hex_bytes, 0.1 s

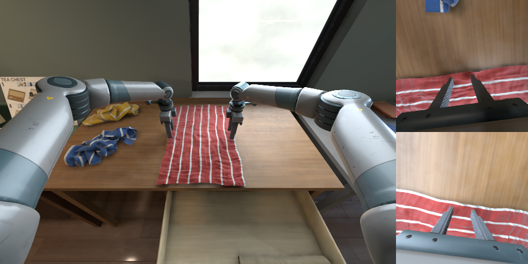R 185 598 583, 0 100 0, 0 0 -100, 54. L -154 598 590, 0 100 0, 0 0 100, 54. Base. Head 0 45. Camera 1431, 0 71 70, 100 0 0

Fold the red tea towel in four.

80C80083D8008008009467FF80183E80080080093D800800800800800
